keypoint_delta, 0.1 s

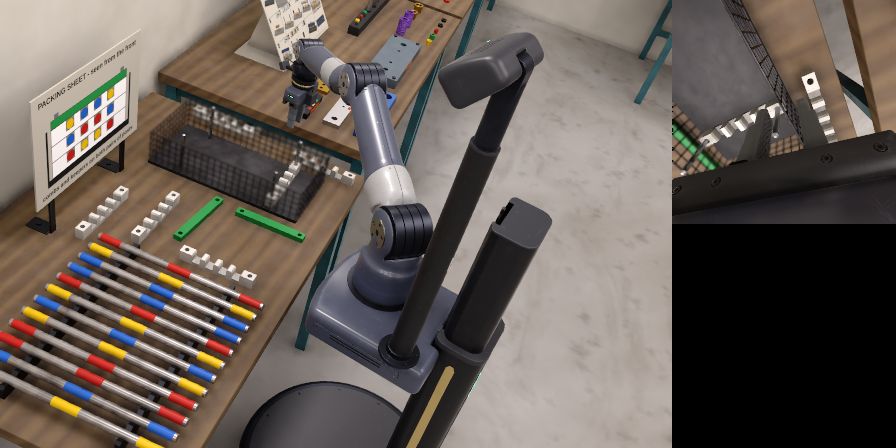R 128 1176 1817, -1 100 0, 50 0 87, 31. Base. Camera 2137, 14 64 76, 98 -21 0

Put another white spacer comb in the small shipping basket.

R497503504502500499502501499 B533474521
